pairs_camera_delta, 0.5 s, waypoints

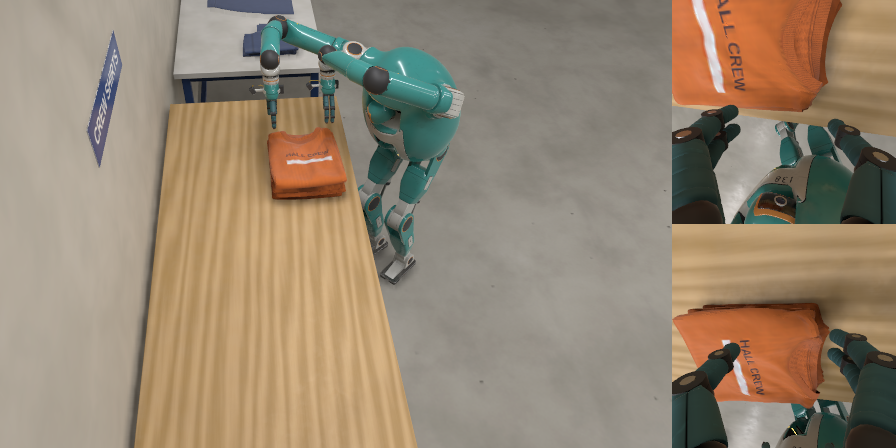R -245 -413 2312, -1 80 60, -14 -59 79, 99, tips 0 -58 146, 12 57 147, -12 58 146. L -34 -441 2348, -2 81 59, -15 -59 80, 99, tips 0 59 146, 12 -58 147, -12 -58 147. Base. Camera 2375, 3 -70 -72

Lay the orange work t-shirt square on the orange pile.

R: position x=+7 y=-1 z=-87 rotation rx=+6.2 ry=-1.4 rz=+0.4 grip=+1 thumb thumb_x=+0 thumb_y=+0 thumb_z=+0 index index_x=+0 index_y=+1 index_z=+1 middle middle_x=+0 middle_y=+1 middle_z=+1 | L: position x=+6 y=-12 z=-72 rotation rx=+5.8 ry=-0.9 rz=+0.3 grip=+1 thumb thumb_x=+0 thumb_y=+0 thumb_z=+0 index index_x=+0 index_y=+0 index_z=+0 middle middle_x=+0 middle_y=+0 middle_z=+0
